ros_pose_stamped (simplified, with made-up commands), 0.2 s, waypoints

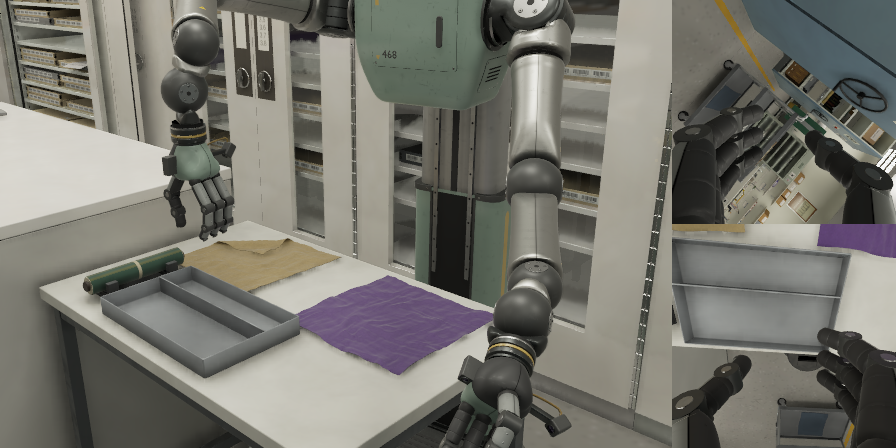R 620 -146 226, 0 0 -100, 0 100 0, 63, tips 0 -41 145, 23 40 146, 0 40 146, -23 40 146. L 824 499 124, 91 18 -38, 22 57 79, 40, tips 0 30 145, 23 -28 147, 0 -28 147, -23 -28 147. Base. Camera 1450 783 662, -75 -56 -34, -59 80 -2
right_pose: {position: {x: 0.6197, y: -0.1464, z: 0.2263}, orientation: {x: 0.000, y: -1.000, z: 0.000, w: 0.001}}
right_gripper: {position: 0.0634}
right_thumb: {thumb_x: 0.0000, thumb_y: -0.0412, thumb_z: 0.1448}
right_index: {index_x: 0.0230, index_y: 0.0398, index_z: 0.1465}
right_middle: {middle_x: 0.0000, middle_y: 0.0398, middle_z: 0.1465}
right_ring: {ring_x: -0.0230, ring_y: 0.0398, ring_z: 0.1465}
left_pose: {position: {x: 0.8244, y: 0.4988, z: 0.1236}, orientation: {x: 0.334, y: 0.761, z: 0.319, w: 0.456}}
left_gripper: {position: 0.0399}
left_thumb: {thumb_x: 0.0000, thumb_y: 0.0296, thumb_z: 0.1448}
left_index: {index_x: 0.0230, index_y: -0.0280, index_z: 0.1466}
left_middle: {middle_x: 0.0000, middle_y: -0.0280, middle_z: 0.1466}
left_ring: {ring_x: -0.0230, ring_y: -0.0280, ring_z: 0.1466}
base: {forward: 0.0000, left: 0.0000, turn_left: 0.000}

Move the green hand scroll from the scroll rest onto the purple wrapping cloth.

right_pose: {position: {x: 0.6198, y: -0.1464, z: 0.2265}, orientation: {x: 0.000, y: -1.000, z: -0.001, w: 0.001}}
right_gripper: {position: 0.0642}
right_thumb: {thumb_x: 0.0000, thumb_y: -0.0417, thumb_z: 0.1449}
right_index: {index_x: 0.0230, index_y: 0.0407, index_z: 0.1465}
right_middle: {middle_x: 0.0000, middle_y: 0.0407, middle_z: 0.1465}
right_ring: {ring_x: -0.0230, ring_y: 0.0407, ring_z: 0.1465}
left_pose: {position: {x: 0.8169, y: 0.4869, z: 0.1254}, orientation: {x: 0.449, y: 0.715, z: 0.318, w: 0.431}}
left_gripper: {position: 0.0401}
left_thumb: {thumb_x: 0.0000, thumb_y: 0.0298, thumb_z: 0.1446}
left_index: {index_x: 0.0230, index_y: -0.0283, index_z: 0.1468}
left_middle: {middle_x: 0.0000, middle_y: -0.0283, middle_z: 0.1468}
left_ring: {ring_x: -0.0230, ring_y: -0.0283, ring_z: 0.1468}
